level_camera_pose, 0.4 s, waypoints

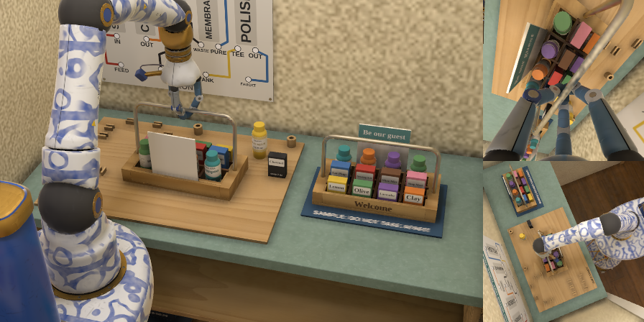R -169 912 1471, 0 100 0, 33 0 95, 0, tips 0 -6 146, 5 4 146, -5 4 146. Base. Camera 1091, -2 58 81, 100 3 0
R458728618500600500533500595000t500500500i500500500m500500500 B500500500

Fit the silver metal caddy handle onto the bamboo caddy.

R457732615500600500533500595026t500521487i474484478m526484479
